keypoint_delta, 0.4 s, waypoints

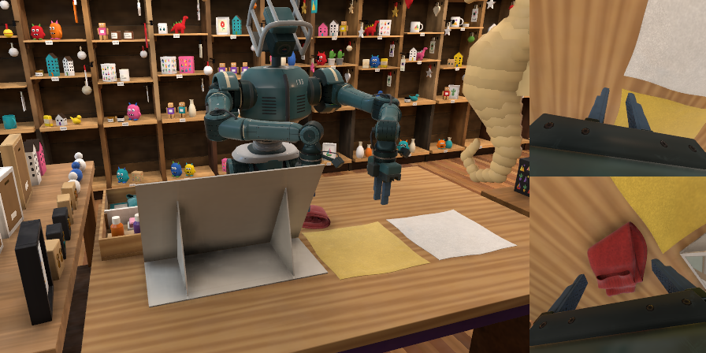R 132 493 1192, 0 100 1, -23 1 -97, 110. L 349 489 1189, -1 100 0, 30 0 -95, 30. Base. Camera 560, 0 33 94, 100 1 0

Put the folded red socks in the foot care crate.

R501551500501500499501500499 L500500500
